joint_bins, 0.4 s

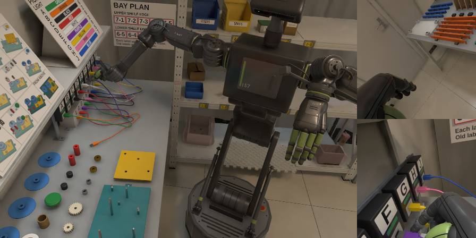R joints 72 105 -111 85 -148 73 4, 136 -840 131, 24 -74 -63, -93 -37 8, 2, tips 17 35 125, 16 59 126, 7 45 62, -10 43 56, -22 42 51. L joints 103 49 -70 115 76 -98 63, 460 177 372, 0 0 -100, -100 0 0, 96, tips 15 12 123, 21 -106 124, 4 -106 125, -13 -107 122, -28 -104 102. Torso joints 457. Base. Camera 1153 124 889, -73 -32 -60, -44 90 6

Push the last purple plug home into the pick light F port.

128 124 130 118 131 124 123 0 128 128 128 128 128 128 128 128 128 128 128 128 128 128 128 128 127 128 128 128 128 128 255 128 128 128 128 128 128 128 128 128 128 128 128 128 128 128 128 128 128 128
